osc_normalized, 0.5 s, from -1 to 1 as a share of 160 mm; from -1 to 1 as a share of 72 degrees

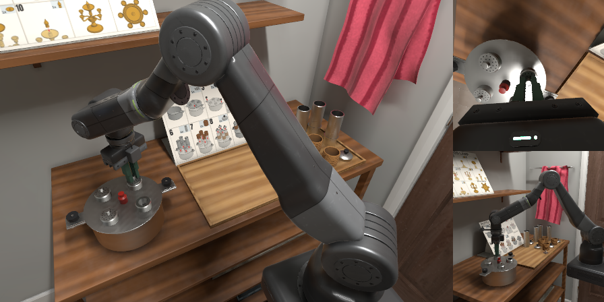R 516 377 143, 0 0 -100, 60 -80 0, 12. Base. Camera -124 322 703, 73 -27 -63, -35 -94 -1

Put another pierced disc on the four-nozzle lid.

[-0.002, -0.003, -0.022, -0.001, 0.002, 0.000, 0.88, 0.000, 0.000, 0.000]
